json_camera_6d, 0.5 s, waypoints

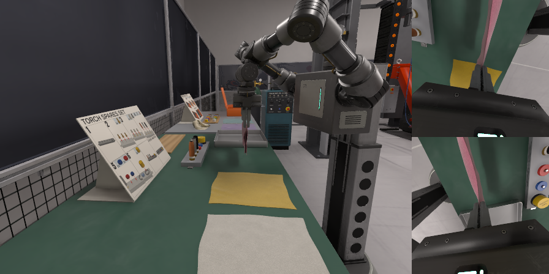R 192 -96 1112, 3 97 23, -99 0 14, 2. L 169 -52 922, 3 97 22, 99 0 -13, 2. Base. Camera 349, -3 -97 -23
{"right": {"position": [0.192, -0.096, 1.112], "rotation": [-0.134, 0.231, -0.964, -0.991, -0.004, 0.137], "gripper": 0.002}, "left": {"position": [0.169, -0.052, 0.922], "rotation": [0.132, -0.225, 0.965, 0.991, 0.003, -0.135], "gripper": 0.002}, "base": [0.000, 0.000, 0.000]}

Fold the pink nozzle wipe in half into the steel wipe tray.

{"right": {"position": [0.192, -0.097, 1.113], "rotation": [-0.134, 0.231, -0.964, -0.991, -0.004, 0.137], "gripper": 0.000}, "left": {"position": [0.168, -0.052, 0.923], "rotation": [0.132, -0.224, 0.965, 0.991, 0.003, -0.135], "gripper": 0.000}, "base": [0.007, -0.001, -0.151]}
